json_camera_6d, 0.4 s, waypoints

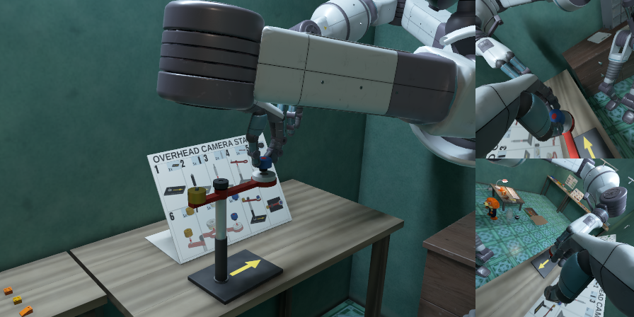R 146 -90 1209, -1 95 31, -43 27 -86, 60, tips 21 18 153, 34 98 155, 9 98 154. L 66 -5 1087, -1 95 30, -71 21 -67, 31, tips 21 -29 153, 33 -79 155, 9 -81 154. Camera 627, 1 -95 -31
{"right": {"position": [0.146, -0.090, 1.209], "rotation": [0.903, 0.145, -0.403, -0.428, 0.272, -0.862], "gripper": 0.060, "thumb": [0.021, 0.018, 0.153], "index": [0.034, 0.098, 0.155], "middle": [0.009, 0.098, 0.154]}, "left": {"position": [0.066, -0.005, 1.087], "rotation": [0.701, 0.220, -0.679, -0.714, 0.208, -0.669], "gripper": 0.031, "thumb": [0.021, -0.029, 0.153], "index": [0.033, -0.079, 0.155], "middle": [0.009, -0.081, 0.154]}}

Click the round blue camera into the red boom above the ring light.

{"right": {"position": [0.146, -0.090, 1.209], "rotation": [0.904, 0.145, -0.403, -0.428, 0.272, -0.862], "gripper": 0.060, "thumb": [0.021, 0.019, 0.153], "index": [0.034, 0.098, 0.155], "middle": [0.009, 0.098, 0.154]}, "left": {"position": [0.067, 0.004, 1.092], "rotation": [0.700, 0.219, -0.679, -0.714, 0.208, -0.669], "gripper": 0.015, "thumb": [0.022, -0.046, 0.150], "index": [0.032, -0.071, 0.153], "middle": [0.009, -0.073, 0.151]}}
